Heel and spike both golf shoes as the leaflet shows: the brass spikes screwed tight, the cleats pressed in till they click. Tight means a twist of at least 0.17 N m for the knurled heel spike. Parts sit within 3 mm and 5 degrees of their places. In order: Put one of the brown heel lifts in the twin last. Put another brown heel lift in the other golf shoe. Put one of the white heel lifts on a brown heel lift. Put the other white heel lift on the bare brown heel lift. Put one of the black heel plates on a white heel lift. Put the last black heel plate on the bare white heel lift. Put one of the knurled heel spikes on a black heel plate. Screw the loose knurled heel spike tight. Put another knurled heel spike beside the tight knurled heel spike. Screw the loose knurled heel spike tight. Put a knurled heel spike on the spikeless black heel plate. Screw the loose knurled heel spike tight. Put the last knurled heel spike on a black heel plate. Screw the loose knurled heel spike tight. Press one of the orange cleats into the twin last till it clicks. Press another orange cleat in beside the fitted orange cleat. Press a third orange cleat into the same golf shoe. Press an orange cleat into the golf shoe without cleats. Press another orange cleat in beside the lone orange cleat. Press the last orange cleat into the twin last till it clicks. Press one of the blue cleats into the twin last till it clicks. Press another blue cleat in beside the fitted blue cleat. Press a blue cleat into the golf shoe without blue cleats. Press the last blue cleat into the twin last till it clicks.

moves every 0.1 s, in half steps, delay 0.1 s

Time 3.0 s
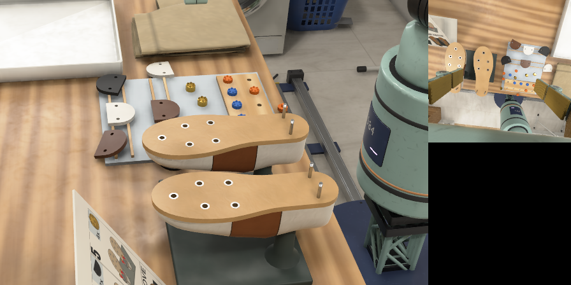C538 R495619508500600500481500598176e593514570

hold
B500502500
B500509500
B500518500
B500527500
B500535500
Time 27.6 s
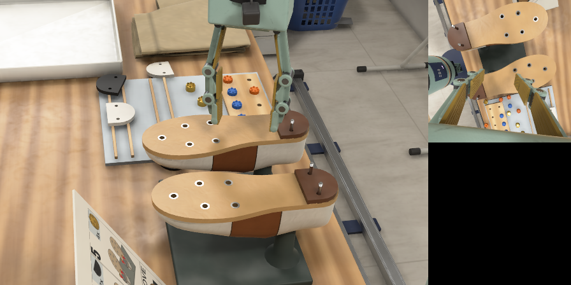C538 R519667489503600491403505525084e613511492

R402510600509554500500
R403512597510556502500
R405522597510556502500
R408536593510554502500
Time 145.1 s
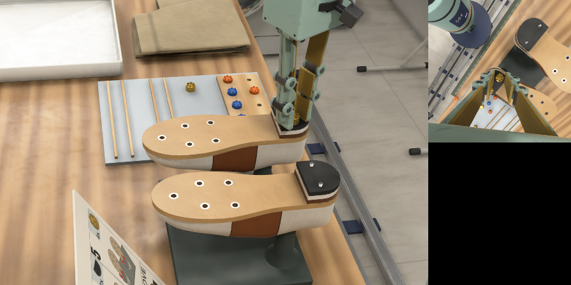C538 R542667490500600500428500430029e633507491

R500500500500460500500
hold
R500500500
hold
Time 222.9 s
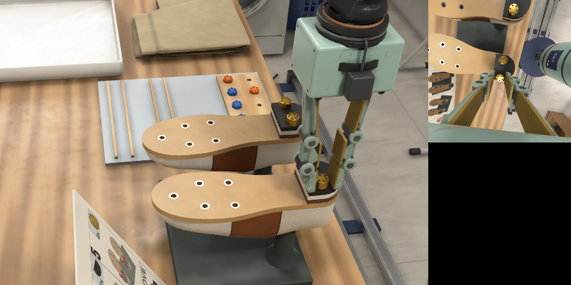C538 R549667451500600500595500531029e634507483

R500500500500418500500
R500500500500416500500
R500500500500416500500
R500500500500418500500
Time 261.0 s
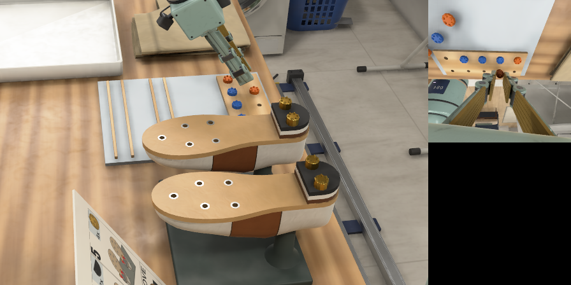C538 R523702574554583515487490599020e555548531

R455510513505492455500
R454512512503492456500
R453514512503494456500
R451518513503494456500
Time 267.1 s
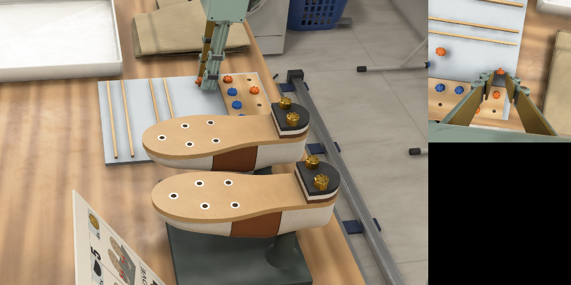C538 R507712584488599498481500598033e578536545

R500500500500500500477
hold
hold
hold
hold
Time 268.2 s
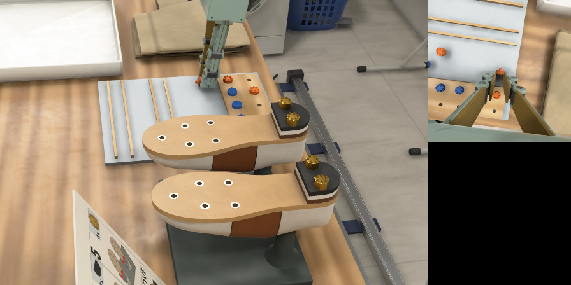C538 R506711584488599497482500598020e579535544

R498434420467528479500
R498446403458534470500
R498454403454536465500
R497462408452538461500
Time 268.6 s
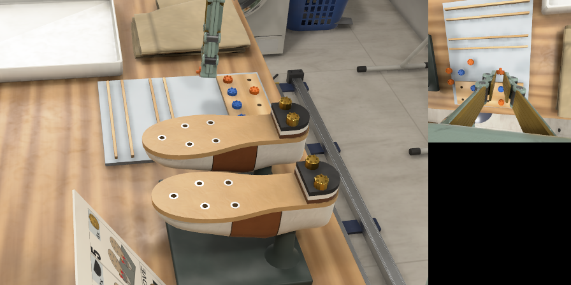C538 R507697570498598482501518598020e581532539

R498464411453538459500
R498464416454536456500
R499466418457534454500
R498468420458532452500
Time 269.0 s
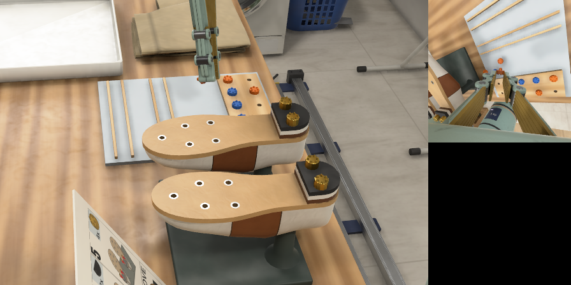C538 R507688551515588455534539586020e572539543

R499468418461530448500
R497468419462528445500
R499466418462526443500
R499464418464522442500
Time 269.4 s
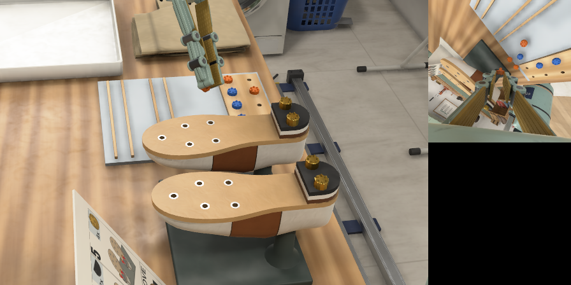C538 R506681535530567432564539566020e560549547

R499462413464520442500
R497460405466516441500
R498462403469514442500
R497472410475510450500
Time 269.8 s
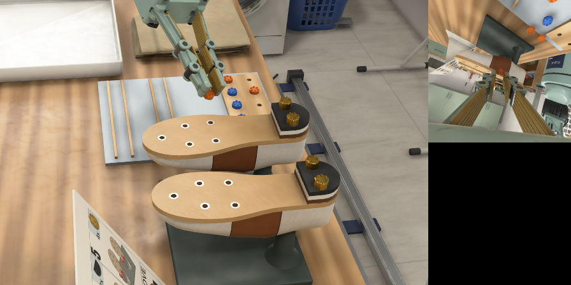C538 R506673517540538416585520549020e549560548

R499482422479506462500
R498502447486504476500
R500516469491504487500
R499516489
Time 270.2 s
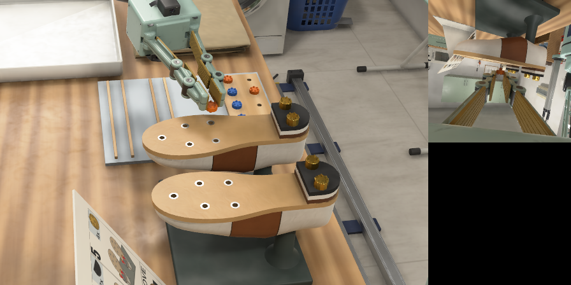C538 R506669501544515411589502545020e540568544

R500508496499502498500
hold
hold
R500502500
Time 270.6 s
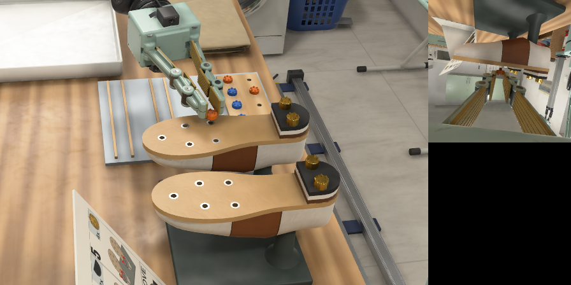C538 R506671499543512410590500543020e538570545

R500506500
R500508500
R500508500
R500506500
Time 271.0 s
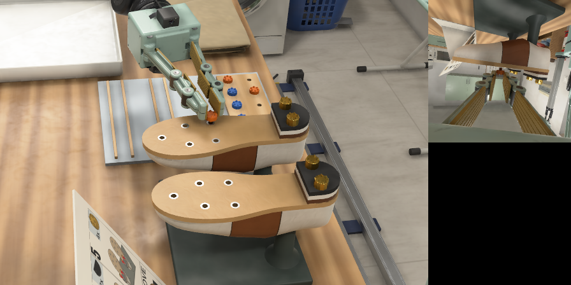C538 R506672499543512411590500543020e538570545

R500506500
hold
R500502500
hold
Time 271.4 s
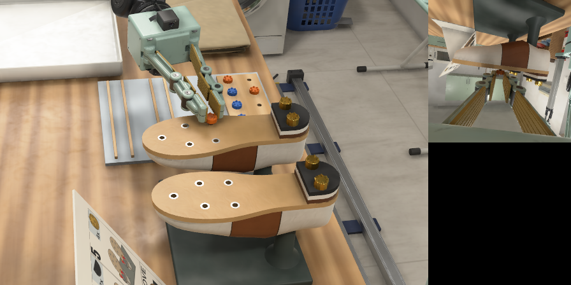C538 R506673499543512411590500543020e537571545

hold
R500502500
R500506500
R500508500
R500510500
R500512500
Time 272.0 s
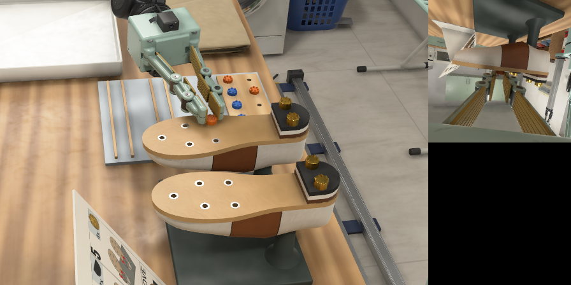C538 R506674499543512411590500543020e537572545

R500516500
R500516500
hold
R500512500
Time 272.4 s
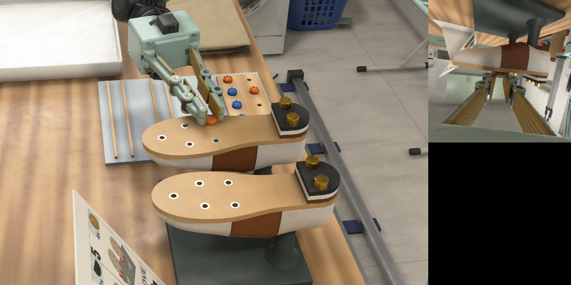C538 R506675499543510410590501543020e536573546

R500500500503500501500
hold
hold
hold
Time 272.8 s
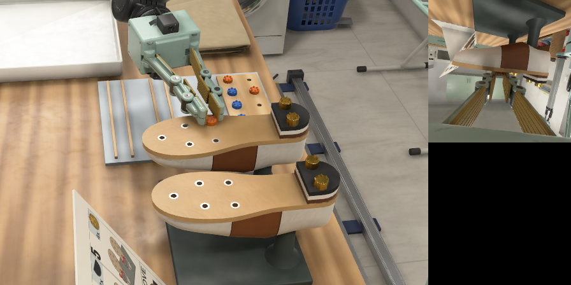C538 R506675499543511410590500543020e536573546

hold
hold
R500498500504500503500
R500494500
hold
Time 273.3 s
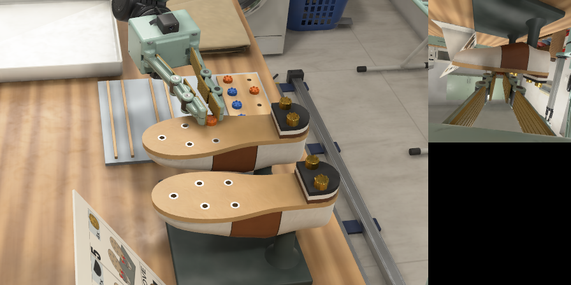C538 R506675499543511410590500543020e536572545

hold
R500500500500500500500
hold
hold
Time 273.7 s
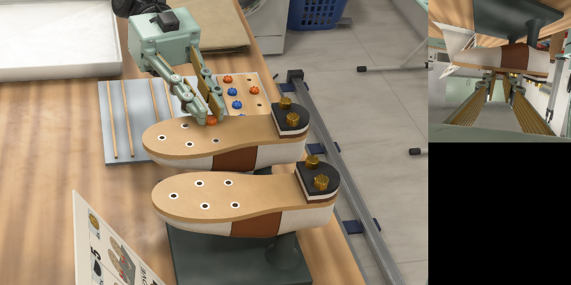C538 R506675499543513411590500543020e537571545

hold
hold
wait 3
R500500500500500500513
hold
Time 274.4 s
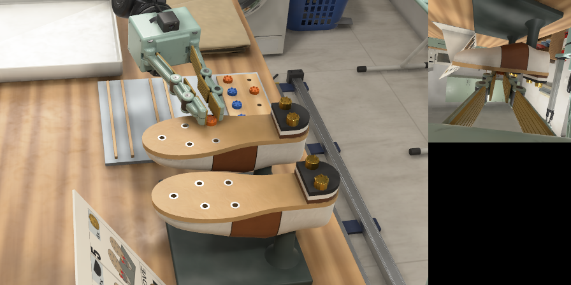C538 R506675499543513411590499543020e537571545

hold
hold
hold
hold
R503468505499498503500
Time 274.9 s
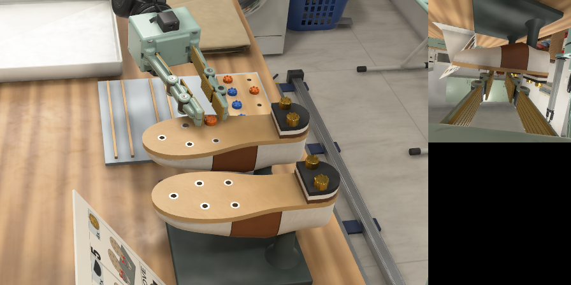C538 R506675499543513411590499543033e537571545

R507444519503498505500
R521462555515498517500
R531508589528498529500
R537534605535494534500
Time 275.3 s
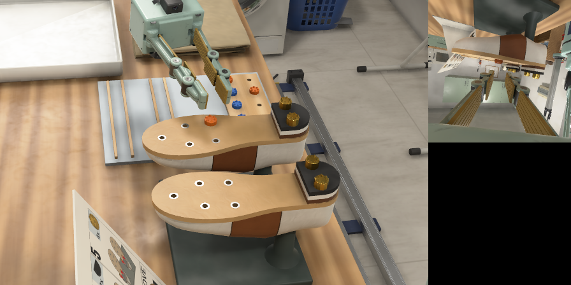C538 R508668504543519412590502544033e543564545

R537540600539492538500
R532542591544490539500
R532540587546488539500
R528538582548484539500
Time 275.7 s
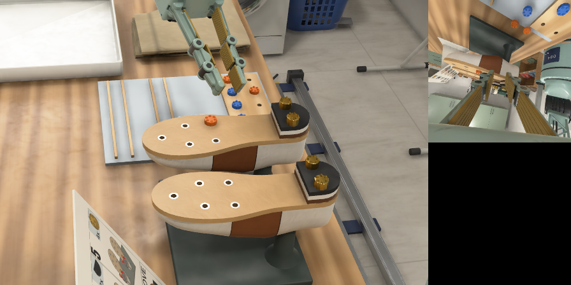C538 R515675525536550421586514548033e558552549

R529536580550482538500
R527536581551482535500
R528536582551482535500
R528538587553482534500
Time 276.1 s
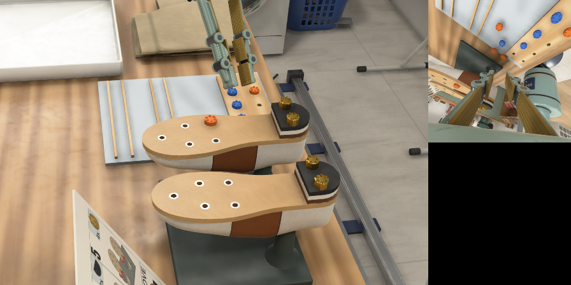C538 R521683541526578443577519561033e573538543

R530538588554482531500
R532540591553480530500
R531540594551480526500
R529538586545484522500
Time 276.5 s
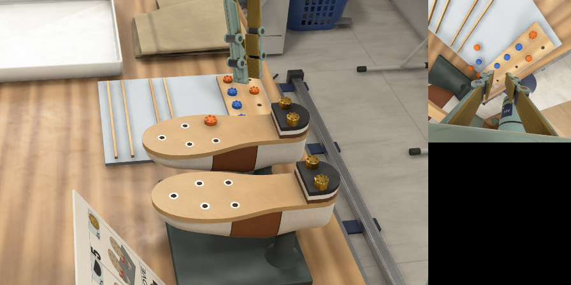C538 R527692559512596473565513575033e588528537

R524536571537488515500
R517536547527492509500
R509532527518496504500
R504520509
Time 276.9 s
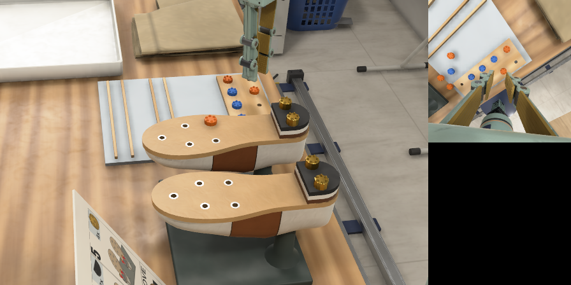C538 R532699574501600495557503582033e594524535

R501508502
hold
hold
R500514500
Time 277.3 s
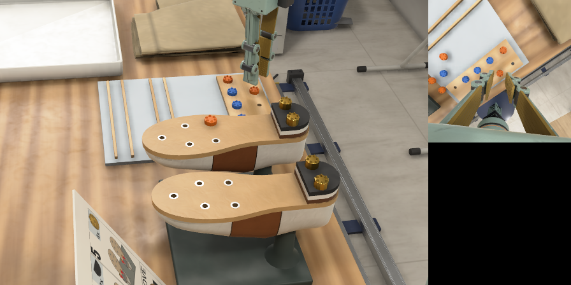C538 R533702575500600499556501583033e593525535

R500526500
R500534500
R500532500
R498526501501500502500
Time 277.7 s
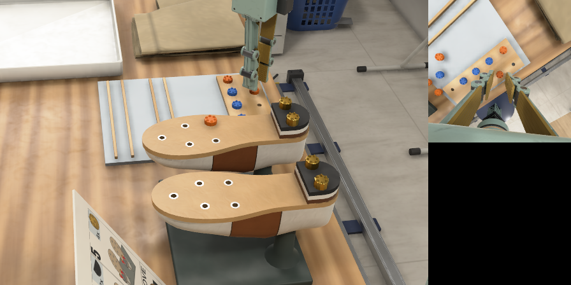C538 R533706575501600499556500583033e590526537

R500520500
R502510499
R500506500
hold
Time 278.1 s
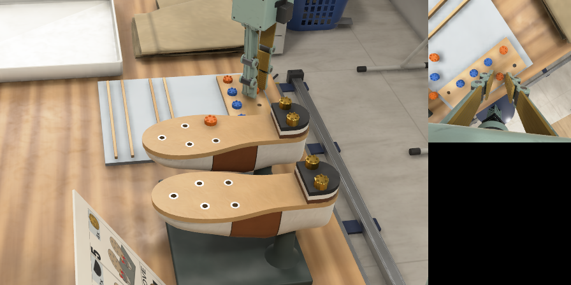C538 R533711576500600500556500583033e588528539

hold
R500500500500500500477
hold
hold
hold
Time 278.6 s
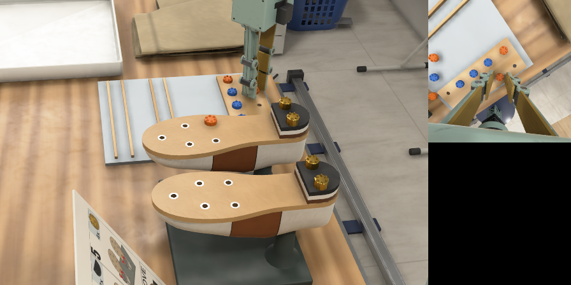C538 R533711576500600500556500583030e587528539

hold
hold
hold
hold
R498472496
